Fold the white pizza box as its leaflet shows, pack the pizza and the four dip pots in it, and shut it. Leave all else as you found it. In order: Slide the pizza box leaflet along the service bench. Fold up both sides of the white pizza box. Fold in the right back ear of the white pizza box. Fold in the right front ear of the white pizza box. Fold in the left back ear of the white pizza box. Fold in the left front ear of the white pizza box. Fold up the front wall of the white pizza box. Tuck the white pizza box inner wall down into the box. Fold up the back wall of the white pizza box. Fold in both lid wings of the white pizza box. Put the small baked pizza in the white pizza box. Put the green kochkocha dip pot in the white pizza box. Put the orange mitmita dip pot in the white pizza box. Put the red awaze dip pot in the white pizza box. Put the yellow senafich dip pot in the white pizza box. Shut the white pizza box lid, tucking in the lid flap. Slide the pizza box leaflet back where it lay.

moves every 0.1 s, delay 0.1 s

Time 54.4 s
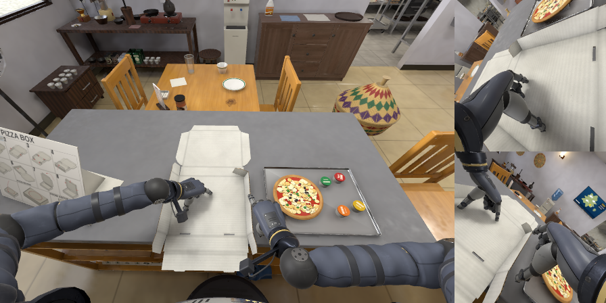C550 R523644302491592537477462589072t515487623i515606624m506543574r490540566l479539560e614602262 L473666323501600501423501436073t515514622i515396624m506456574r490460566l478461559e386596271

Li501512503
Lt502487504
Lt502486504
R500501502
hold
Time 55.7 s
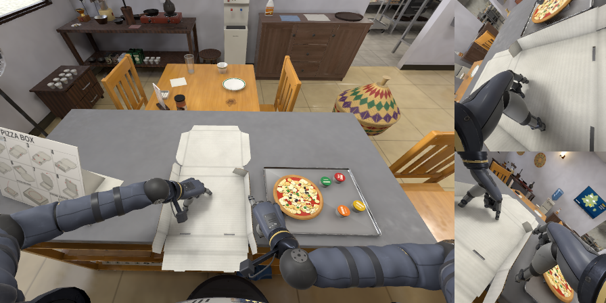C550 R523648302491592537477462590072t515487623i515606624m506543574r490540566l479539560e614602261 L473666323501600501423501436071t515513623i515397625m506456574r490460566l478461559e386596271

R489521490e488514498
R481506486
R476500490
R474500498
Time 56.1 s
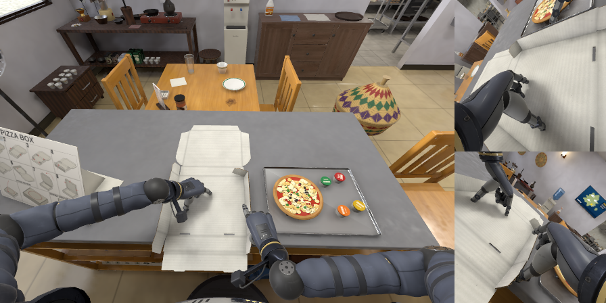C550 R517655297491592537477462590072t514487623i515606624m506543574r490540566l479539560e609608259 L473666323501600501423501436070t515512623i515398625m506456574r490460566l478461559e385596271

R475500507
R477500515t501501500e478508514
R483500521t502501501e483503516
R490500526t502502501e490499514
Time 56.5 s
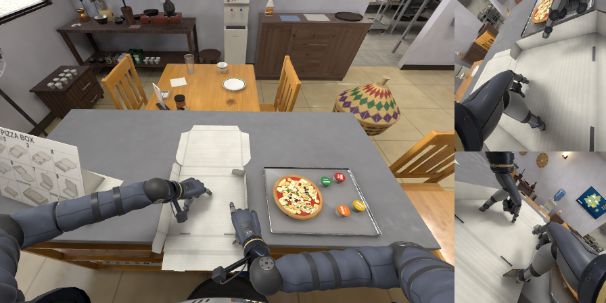C550 R507655301491592537477462589073t514487622i515606624m506543574r490540566l479539560e599614263 L473666323501600501423501436070t515512623i515398625m506456574r490460566l478461559e386596271

R499500527e499494512
R508500526 Li500511502
R516501523t501503500
R514498515
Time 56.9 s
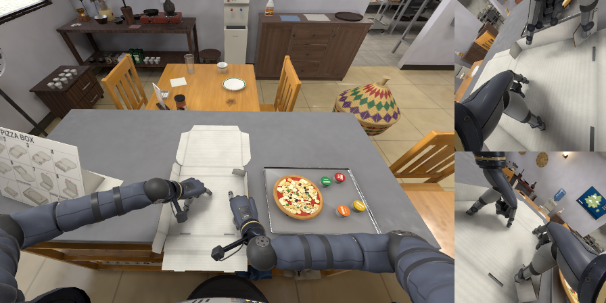C550 R508655312491593537477462590072t516487623i515606624m506543574r490540566l479539560e598612268 L473666323501600501423501436070t515512623i515398625m506456574r490460566l478461559e386596271

R500490502t499502500
R488483492t500502500 L498501499
R486479488t499502500e489505505 L498481499
R489481492499498499500t499500501e492499509 L497464502500499500500
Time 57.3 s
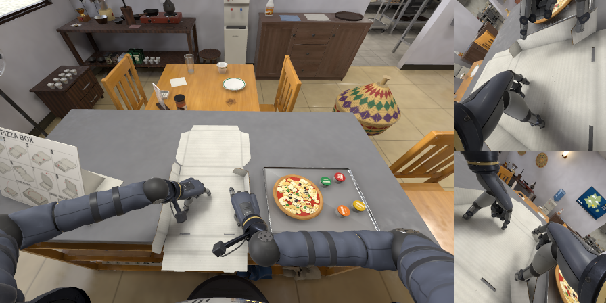C551 R507650311491593537477462590069t517490623i515606624m506543574r490540566l479539560e599611269 L472664322500600500423500436058t516504625i515405626m506456574r490460566l478461559e385596271

R491491505495491497500t498498500 L494460506502497499500t499506499i500492499
R491501516492486495500 L489469512504494498500t499512497i500487497
R491504521491485495500t499499500 L482483520506490496500t499512497
R490504521491484495500t500499500 L476493526507487495500t499507498i500495498
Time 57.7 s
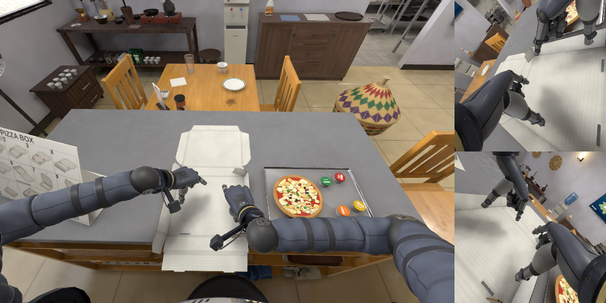C551 R502647314491596528462471588071t515489623i515606624m506543574r490540566l479539560e597607275 L469650326503600505428505431065t516507625i515399625m506456574r490460566l478461559e381589270

R489503521491484495500 L473497528507485495500
R489503520492484495500 L474496528508485495500
R491503520492484495500 L475496527508486495500
R491504520491484495500e490471528 L475496527508486495500
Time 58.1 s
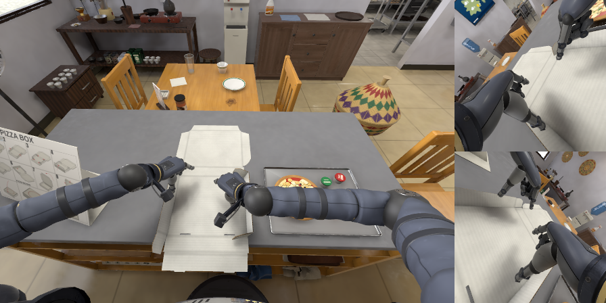C551 R498649322494599513440486578071t515488623i515606624m506543574r490540566l479539560e597598286 L458648339508598517446519418069t515512623i515399625m506456574r490460566l478461559e378589264

R490504520491485495500 L474496527508485495500
R491503517492487496500 L474497527508485495500
R495501509 L475497527509485495500
L479497522507488496500e504510494
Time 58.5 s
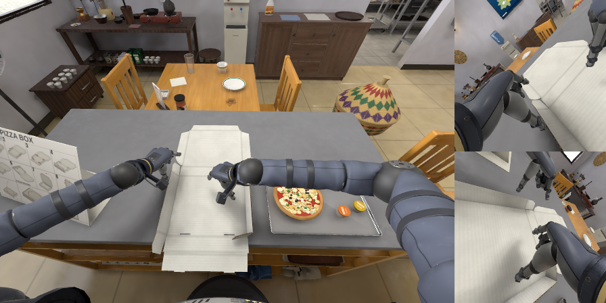C551 R495650330500600501424499565071t515488623i515606624m506543574r490540566l479539560e591586297 L446646351510595531467533411069t515512623i515399625m506456574r490460566l478461559e378592259

R501500499500500500500 L490498511504494498500e502504498
hold
hold
hold
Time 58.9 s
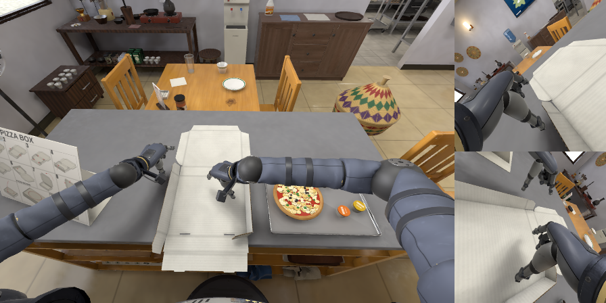C551 R494650330500600500424500565071t515488623i515606624m506543574r490540566l479539560e590585298 L442645356510592537475538411069t515512623i515399625m506456574r490460566l478461559e378594258

hold
hold
R501499498
hold
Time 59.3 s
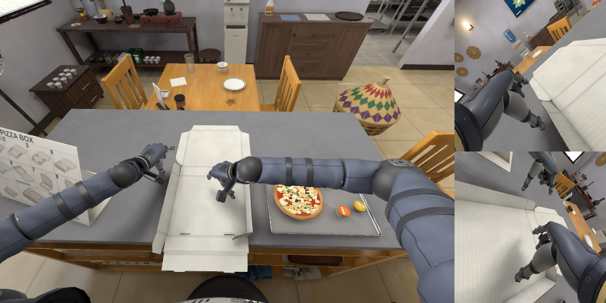C551 R494650330500600500424500565071t515488623i515606624m506543574r490540566l479539560e590585298 L442645356510592537475538411069t515512623i515399625m506456574r490460566l478461559e379594258

hold
R500513500
R501526500 L500503500
R501530499 L502519500
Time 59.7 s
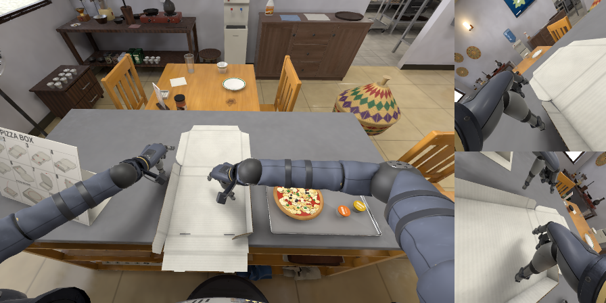C551 R495654329500600500424500565071t515488623i515606624m506543574r490540566l479539560e590586297 L442645356510592537475538411069t515512623i515399625m506456574r490460566l478461559e379594258

R501528500 L506532500499499500500
R501526500 L514522500
R501522500 L521503500
R500512500 L524494500
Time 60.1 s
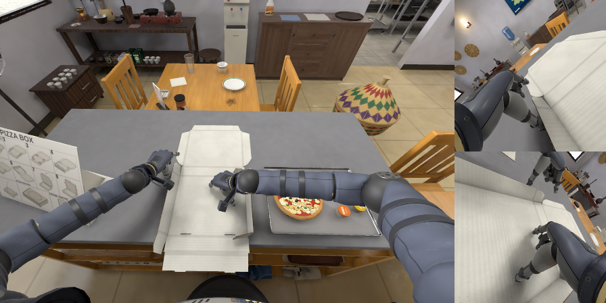C551 R495666329500600500424500565072t515488623i515606624m506543574r490540566l479539560e588593294 L446654356510593536476537410069t514512623i515399625m506456574r490460566l478461559e383601257

L525496500
R502507499i501501500 L525502500
L524507501500500500500t504500500
Rt502503501i502501500 L518510500
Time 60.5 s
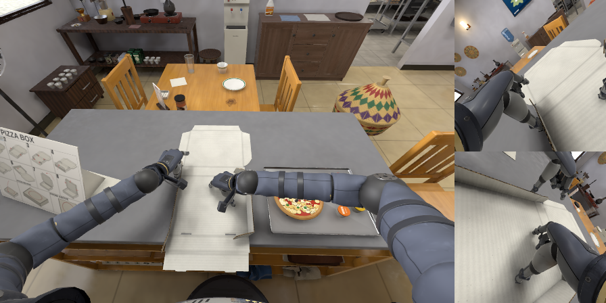C551 R495666330500600501424499565073t514486622i514605624m506543574r490540566l479539560e588594294 L457653357510593536475538411070t510513622i515399625m506456574r490460566l478461559e389606260

L513511500t508499501
Rt502503501 L509513500t509498502
Rt502503501 L507514500t511497502e507507499
Rt502504501 L505514499t514496502e505506498
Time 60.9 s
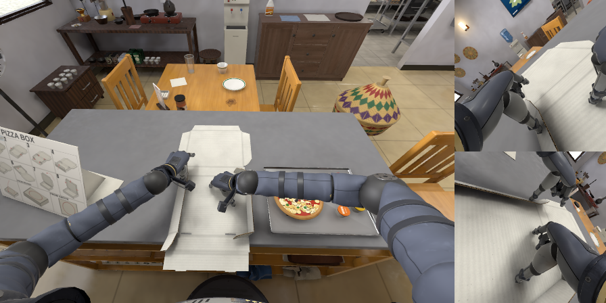C550 R495666330500600501424500565073t514487622i515606624m506543574r490540566l479539560e588594295 L461656357509593536475537411072t507514621i515399625m506456574r490460566l478461559e393610262

Ri502500500 Lt517496503
Lt520496503
L501511500t521496503
L498503500t523495503
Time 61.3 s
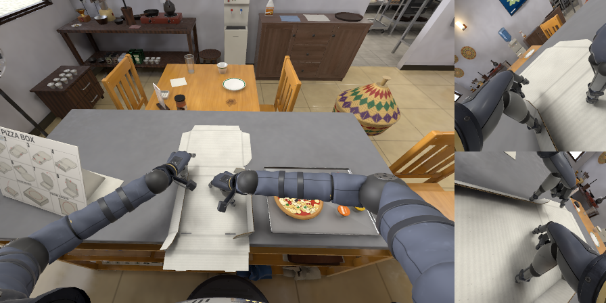C550 R495666330500600501424500565073t514487622i515606623m506543574r490540566l479539560e588594295 L461656357508593535474536410071t506513622i515399625m506456574r490460566l478461559e393609264

Rt503505502i502499501 L495495500t523495502
L491490501
L486489501t516497501
L480494501t511498500
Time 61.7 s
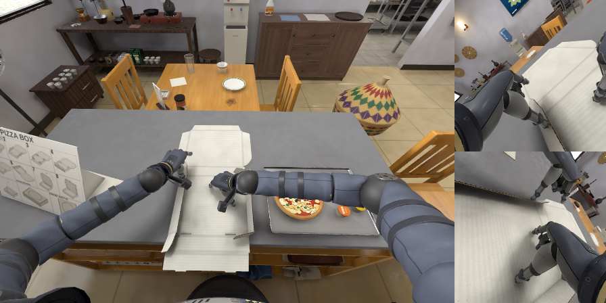C551 R495666330500600501424500565073t515487623i515606624m506543574r490540566l479539560e588594294 L458653356509593535474536410067t525510624i515399625m506456574r490460566l478461559e390607262

Rt503506501 L478498502t506499500
L480503505t502501500
L483506509t498502500
Rt502505501 L487506516t496502500
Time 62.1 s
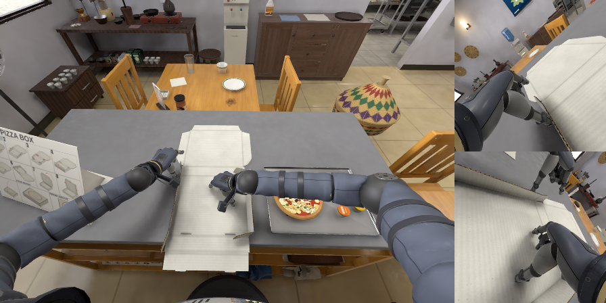C550 R495666330500600500424500565072t515487622i516606624m506543574r490540566l479539560e588594294 L449652358510593536475537411068t531510623i515399625m506456574r490460566l478461559e385602260

L491505522t494501500
Ri501498501 L493505524t490501500
L493505523t489501500
L496503514t491501500
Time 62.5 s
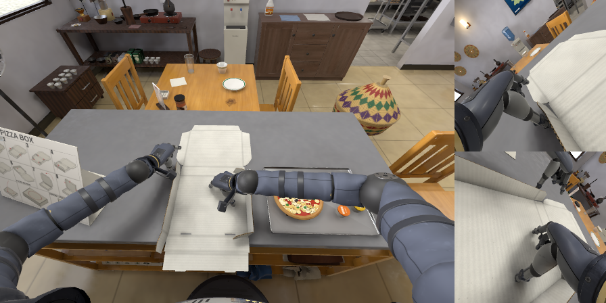C551 R495666330500600500424500565072t515488622i516607623m506543574r490540566l479539560e587594294 L445655367510593536476537411069t522512623i515399625m506456574r490460566l478461559e386602264

Ri501497501 L498501505
hold
hold
hold
hold
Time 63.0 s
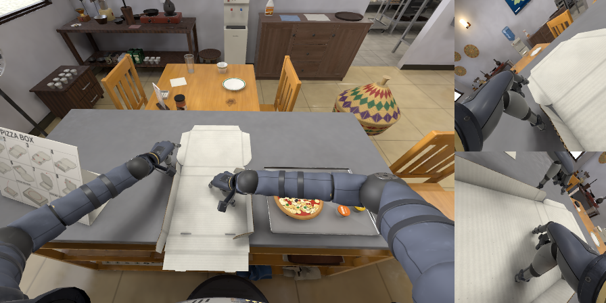C551 R495666330500600500424500565072t515488622i516607623m506543574r490540566l479539560e587594294 L444655369510593536476538411070t515512623i515399625m506456574r490460566l478461559e387601266

L500502502
Ri500496501
Ri500495501
Ri500494502
Ri501493502
Rt501505501i501491503
Ri501490503
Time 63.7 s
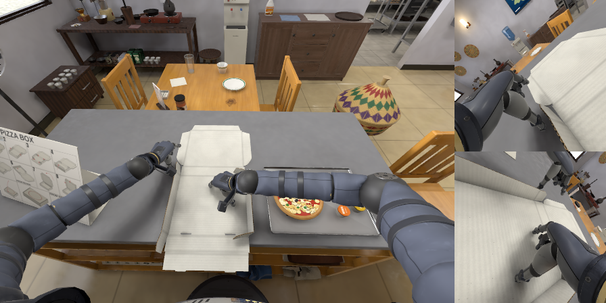C551 R495666330500600500424500565072t515487622i515606623m506543574r490540566l479539560e587594294 L444655369510593536476538411070t515512623i515399625m506456574r490460566l478461559e388602266

Ri501489503
Ri501488503
Ri501488503
Ri501488503
Ri501487503 L505501506
Ri501488503 L513501513
L519501515
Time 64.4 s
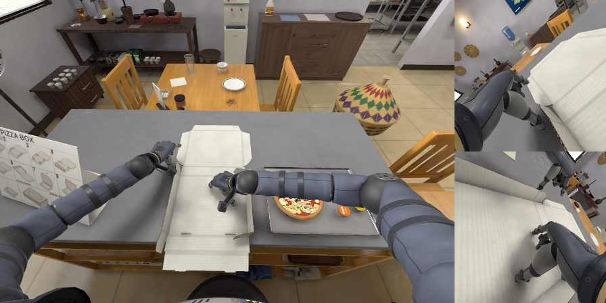C550 R495666330500600501424499565071t515487622i515603624m506543574r490540566l479539560e588594294 L445655370510593536476538411070t515512623i515399625m506456574r490460566l478461559e389602267

L521501512e514504514
L522501505
L523500498
L522500491
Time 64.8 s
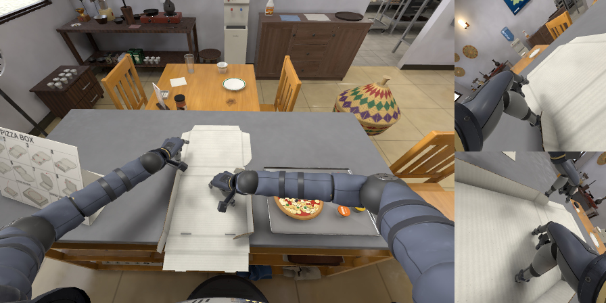C551 R494666330499600501424499565070t515487622i515602625m506543574r490540566l479539560e588594294 L454656374510593536476537411070t514513623i515399625m506456574r490460566l478461559e395604273

L518500486
L513501482
L508501480t502500500
L500501478
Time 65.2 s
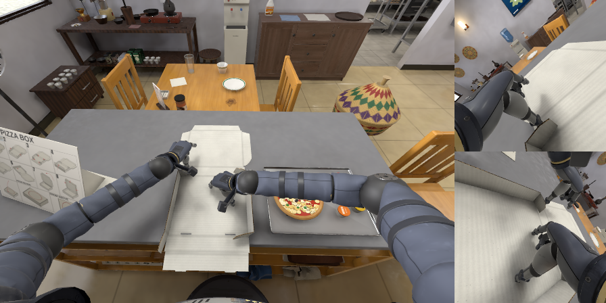C551 R494666330499600501424499565070t515488622i515602625m506543574r490540566l479539560e588594294 L462655368510593536476538411069t514511623i515399625m506456574r490460566l478461559e397608270

L494501478t502501499
L489501481
Rt501504500 L484501485
L487501491t500503499
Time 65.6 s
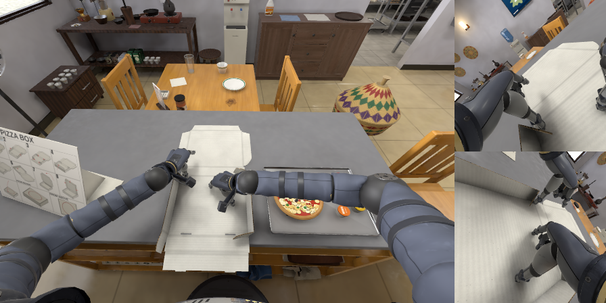C551 R494666330499600501424499565070t515488622i515602625m506543574r490540566l479539560e588594294 L460655359510593536476538411068t517511623i515399625m506456574r490460566l478461559e393609263

Lt499505498
Rt501505501 L504496504
L512488511t498503498
Ri502489503 L515481514
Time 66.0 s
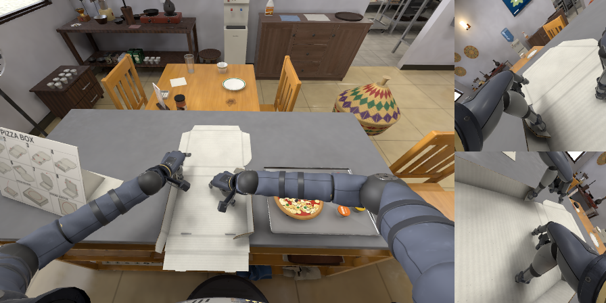C550 R494666330499600501424499565070t515487622i515602625m506543574r490540566l479539560e588594294 L458655357510593536476538411072t517514621i515399625m506456574r490460566l478461559e391608261

L512477514t499499501e503493519
L502483496t500497502
Ri501490502 L491493472
L486499458t500498501
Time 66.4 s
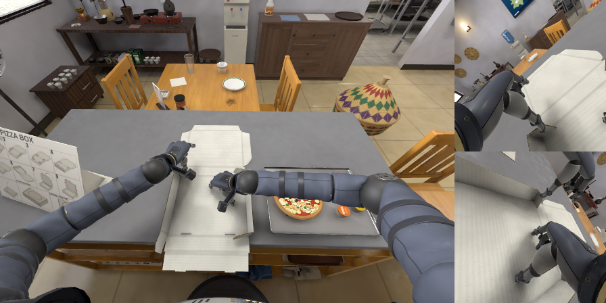C551 R494666330499600501424499565070t516487622i516601625m506543574r490540566l479539560e587594294 L462646359510593536476537411071t515514622i515399625m506456574r490460566l478461559e391605266

Ri501491502 L485500456
L486500456
Ri501490502 L487501457e478482469
L487501457
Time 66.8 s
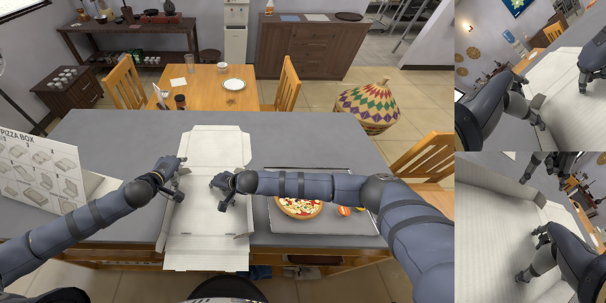C550 R495666330499600501424499565070t515488622i515601625m506543574r490540566l479539560e588594294 L456645340510593537476538411070t515512623i515399625m506456574r490460566l478461559e382602251

Rt500505501 L486500457
L486500456
L486501456
R502508499 L486501457
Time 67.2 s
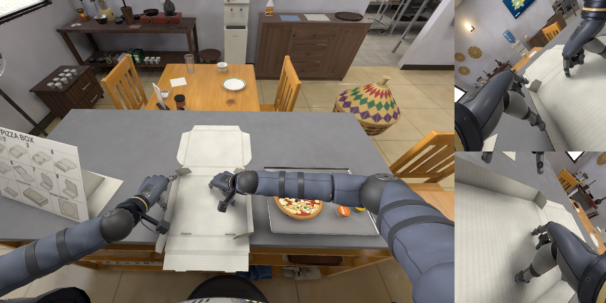C550 R494666330499600501424499565069t515488622i515601625m506543574r490540566l479539560e588594294 L450645320510593537476538411070t515512623i515399625m506456574r490460566l478461559e373592238

L486501458e485465484
Rt501505501 L491500471
L496500489
hold
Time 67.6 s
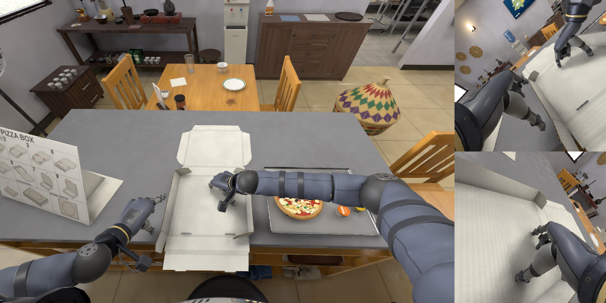C550 R494666330499600501424499565069t515488622i515601625m506543574r490540566l479539560e588594294 L445645303510593537476538411070t515512623i515399625m506456574r490460566l478461559e367578230

hold
hold
L500504501
L500521501
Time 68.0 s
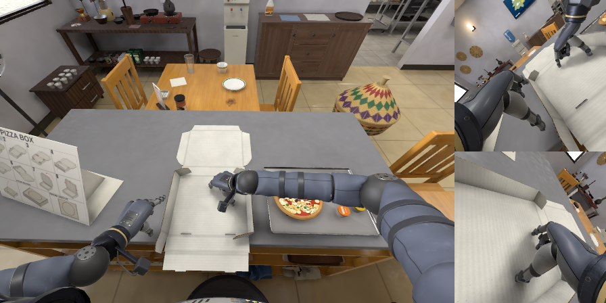C551 R494666330499600501424499565069t515488622i515601625m506543574r490540566l479539560e588594294 L444645302510593536476538411070t515512623i515399625m506456574r490460566l478461559e366578230

Rt501505501 L502536500
L508527493
L516509486
L522501488
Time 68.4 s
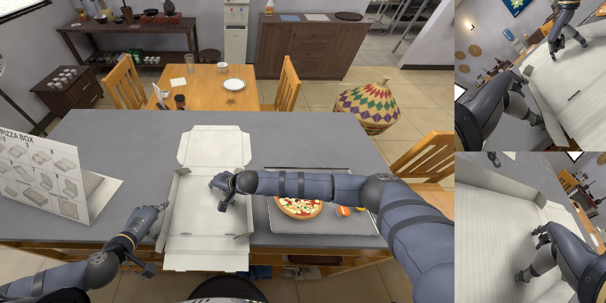C551 R494666330499600501424499565069t515488622i515601625m506543574r490540566l479539560e588594294 L446655301510593536476538411070t515512623i515398625m506456574r490460566l478461559e371587225

L526500495
L526500504
L524500511
Rt502505501 L519500519t502500500e514521513
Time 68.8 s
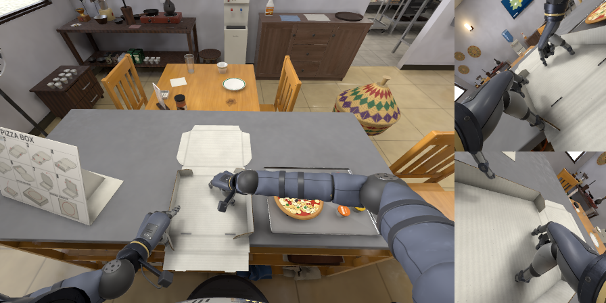C550 R494666330499600501424499565069t515488622i515601625m506543574r490540566l479539560e588594294 L456655298510593536476538411070t514512623i515398625m506456574r490460566l478461559e377597223

L513500524e511516518
L504501527t502499500
L495501527t502498501
L487500524
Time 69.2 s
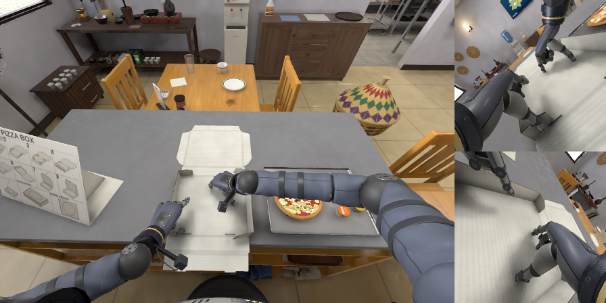C550 R494666330499600501424499565069t516488622i516601625m506543574r490540566l479539560e587594294 L462656307510593536476537411071t515514622i515398625m506456574r490460566l478461559e382604229

L483499518t501500500
L495492505t499502499
L509485493t498503498
L513480488
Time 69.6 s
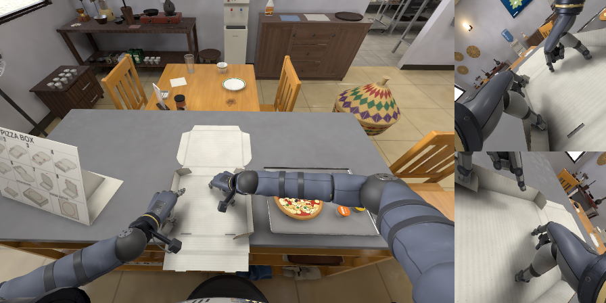C551 R494666330499600501424499565068t516488622i516600625m506543574r490540566l479539560e588594294 L458654314510593536476538411071t518513622i515398625m506456574r490460566l478461559e380602233

Rt502504501 L510479488t498499501
L505487493t499497502
hold
hold
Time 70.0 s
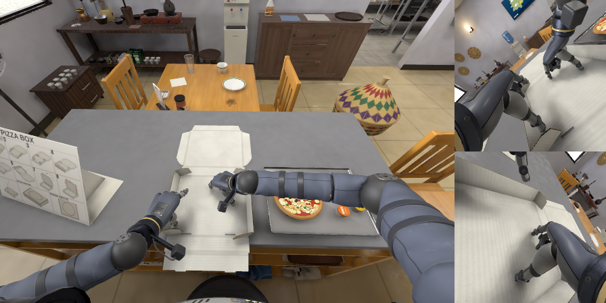C550 R494666330499600501424499565068t516488622i516600625m506543574r490540566l479539560e587594294 L462646309510593536476538411071t515514622i515398625m506456574r490460566l478461559e380602232

hold
hold
Rt502503500
L501500501
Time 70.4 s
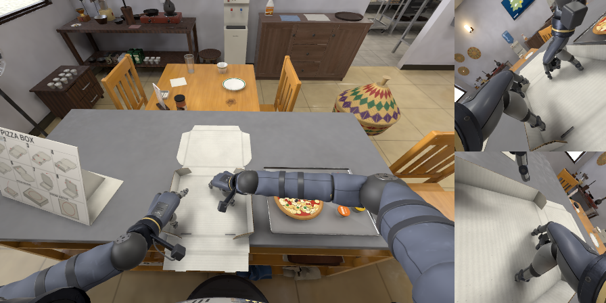C551 R494666330499600501424499565068t516489623i516600625m506543574r490540566l479539560e588594294 L462646309510593536476538411070t515513623i515398625m506456574r490460566l478461559e380602232

Ri500491502
Rt503504501 L500500501
hold
hold
hold
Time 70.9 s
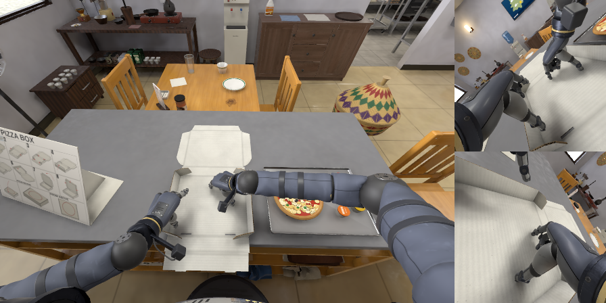C551 R494666330499600501424499565068t516488622i515600625m506543574r490540566l479539560e588594294 L462646309510593536476538411070t515513623i515398625m506456574r490460566l478461559e380602232

L500500501e496496508
Le492491518
Le491488522
Le493487522
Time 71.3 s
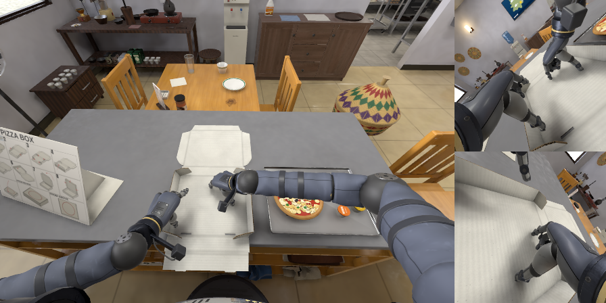C550 R494666330499600501424499565068t516489622i515600625m506543574r490540566l479539560e588594294 L462646309510593536476538411070t515513623i515398625m506456574r490460566l478461559e378600236

Le494487521
L500501501e495488521
Le496489520
Le497489519
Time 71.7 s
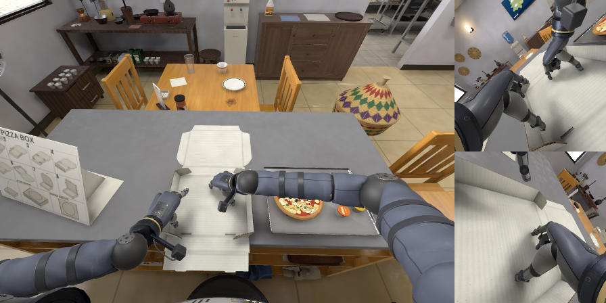C550 R494666330499600501424499565068t516489622i515600625m506543574r490540566l479539560e588594294 L462646309510593536476538411070t515513623i515398625m506456574r490460566l478461559e375595245

Ri501491502 Le497489519
Le498491515
hold
hold
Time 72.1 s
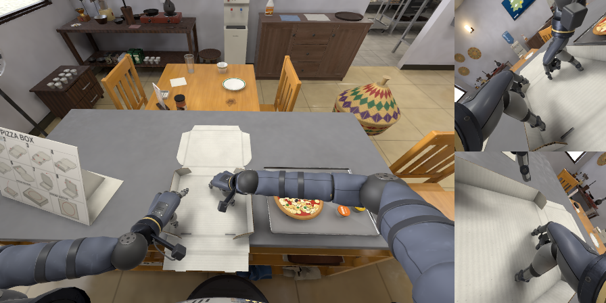C551 R494666330499600501424499565068t516489622i515600625m506543574r490540566l479539560e588594294 L462646309510593536476538411070t515513623i515398625m506456574r490460566l478461559e374590253

hold
hold
R502509499 L505504486500502500500t500491502i500507501
R503510499 L509507470500504500500t500486502i500512501
Ri500491502 L510509464500504500500t500485501i500510500
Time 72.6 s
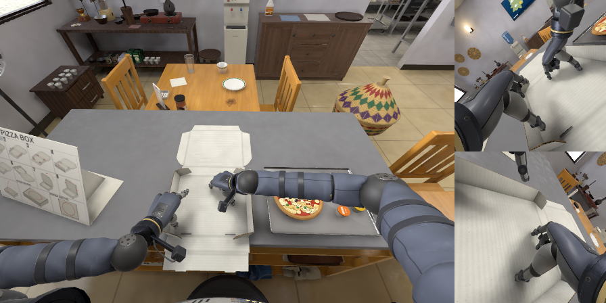C551 R494666330499600501424499565068t516488622i516600625m506543574r490540566l479539560e588594294 L463647306510593536475538411068t515511623i515400625m506456574r490460566l478461559e374591252

R503511498 L511509465500504500500t500491500e503509490
R504512499 L512509466500504500500t500495498i500505490
L511510466500504500500t500495494i500510484
L511515464499504500500t501489486i501510483
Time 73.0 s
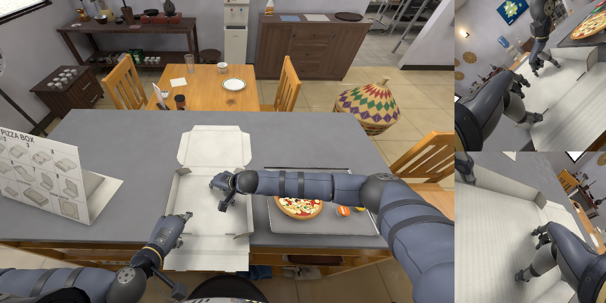C550 R495666330499600501424499564068t516489622i515600625m506543574r490540566l479539560e588594294 L468650291512592536469538413047t515496624i515412624m506456574r490460566l478461559e376595247

L512521462499505500500t501490484i500503493
L513523462500506500500t499497491i500502496
L511521465500505500500t500499496i500499500e508512489
L507513478499503500500t499497501i500505498m500500499
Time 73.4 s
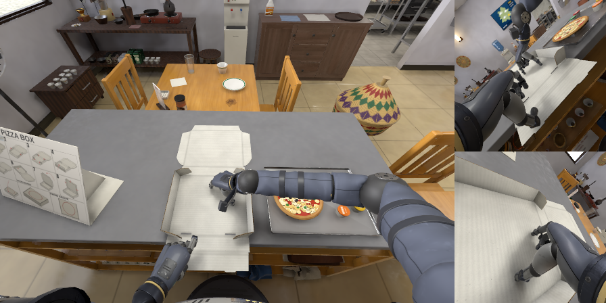C550 R495666331499600501424499564068t516489623i516600625m506543574r490540566l479539560e588594295 L473658273515592535463538415031t516485609i516421610m506456574r490460566l478461559e379601240

Lt500498497i500501499m500501500
Lt500496499i501505498m500500499r500500499
Lt501500498i500499500m500500501r500500501
hold
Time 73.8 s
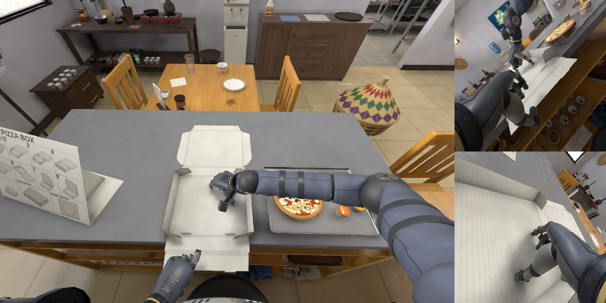C550 R495666331499600501424499564068t517489623i516600625m506543574r490540566l479539560e588594295 L475661267516593534460538416027t516483608i516424607m506457574r490460566l478461559e380603239

Lt500501499r500500501
hold
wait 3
Ri499491502 L500521502501500499500
L500539504
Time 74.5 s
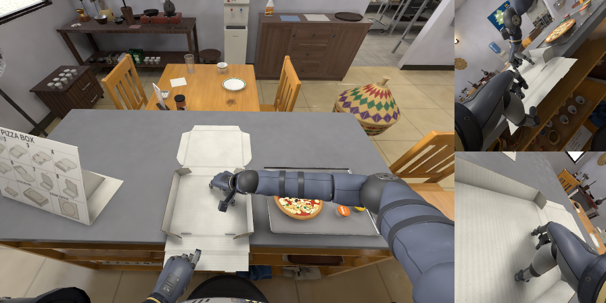C550 R495666331499600501424499564068t517489623i516600625m506543574r490540566l479539560e588594295 L475661268516593534460537416028t516483607i516423608m506456575r490460566l478461559e380603239

L500528511
R504512499 L500509519501500500500
L500501522
Ri500492501 L500500521498500501500i500499500e499498513
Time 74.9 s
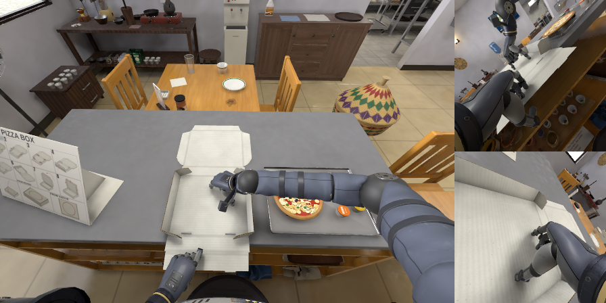C550 R495666330499600501423499564068t516489623i515600625m506543574r490540566l479539560e588594295 L475672272517592536461540417028t516483607i516424607m506456575r490460566l478461559e383606240

L500499515492501504500
Ri500493501 L501498507486502507500
Ri500492502 L502497504484502508500
L502497503483502508500
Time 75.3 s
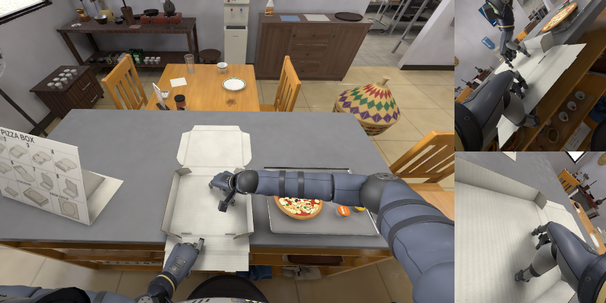C550 R495666330499600501423499564068t516489623i515601625m506543574r490540566l479539560e588594295 L475672277512596525458528414029t516484607i516423606m506456575r490460566l478461559e382604245

Ri500490502 L502497503484504509500i499498502
L503497504484507510500
L503497504484508510500e507497530
L503497503485509509500e508497531
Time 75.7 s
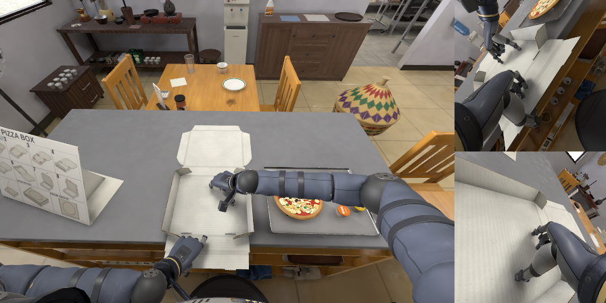C550 R495666331499600501423499564068t516489623i515601625m506543574r490540566l479539560e588594295 L475670277500600502451502413029t517484607i516424606m506456575r490460566l478461559e384604254

L503497503485510509500t498499499
L503498503485510510500i499497503
L503498504486511511500t497498499
Ri501491502 L503499504487513511500
